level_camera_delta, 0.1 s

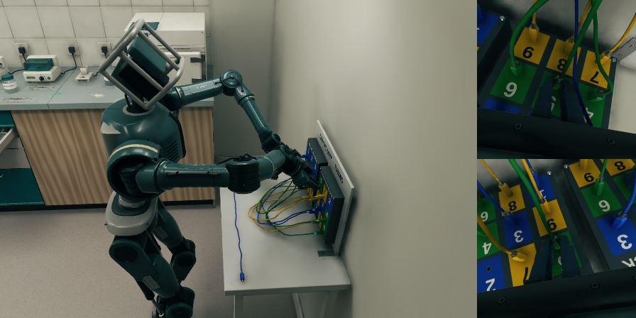R 291 830 1051, 69 70 15, -7 -14 99, 12. L 284 892 1198, 71 70 -5, -7 14 99, 12. Base. Camera 1016, 1 56 83, 100 -1 0

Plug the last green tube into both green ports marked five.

R499500499500500500488 L497500500500500500488 B500500500
